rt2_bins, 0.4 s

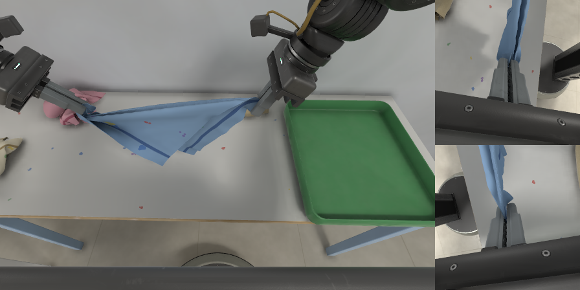R 431 -82 260, 1 42 -91, 100 -2 0, 2. L 439 287 258, -1 -71 -71, -100 2 0, 3. Base. Head 0 55. Camera 123 0 569, 57 0 -82, 0 -100 0

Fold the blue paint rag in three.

0 120 128 120 128 128 128 248 120 128 121 132 128 128 247 128 128 128 128 128
